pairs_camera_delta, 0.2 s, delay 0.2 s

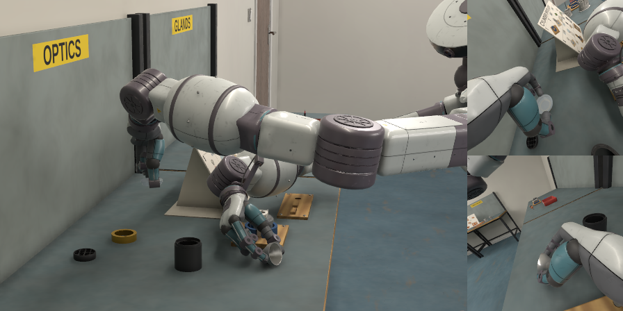R 75 209 1655, 65 68 -33, -58 17 -80, 26, tips 20 25 153, 22 87 155, 9 56 79. L -187 65 1711, -1 98 22, 25 21 -94, 27, tips 25 -26 133, 25 -91 134, 9 -56 79. Base. Camera 600, 1 -97 -22

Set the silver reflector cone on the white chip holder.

R: position x=+0 y=+1 z=+0 rotation rx=+0.0 ry=+0.0 rz=+0.1 grip=+2 thumb thumb_x=+0 thumb_y=-2 thumb_z=+0 index index_x=+0 index_y=+1 index_z=+0 middle middle_x=+0 middle_y=+0 middle_z=+0 | L: position x=+0 y=+0 z=+0 grip=-15 thumb thumb_x=+1 thumb_y=-4 thumb_z=-1 index index_x=+1 index_y=+5 index_z=-1 middle middle_x=+0 middle_y=+0 middle_z=+0 | base forward=+0 left=+0 turn_left=+0.0
